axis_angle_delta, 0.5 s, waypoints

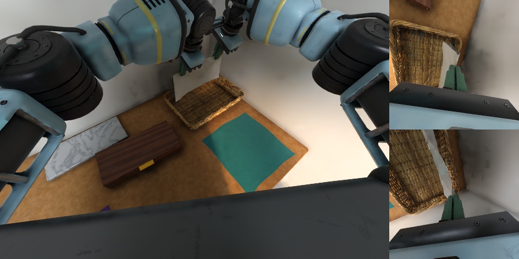R 753 -166 195, 37 15 -92, 80 45 40, 2. L 660 -18 194, 33 20 -92, 80 46 39, 2. Base. Head -7 56. Camera 189 -8 507, 55 -7 -83, -12 -99 0

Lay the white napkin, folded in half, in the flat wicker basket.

right position: 2.7 1.7 -4.5; rotation: 0.50 -0.87 -0.01 7.7; gripper: 0.0
left position: 3.2 1.6 -4.5; rotation: 0.49 -0.87 -0.05 7.7; gripper: 0.0
base: 0.0 0.0 0.0
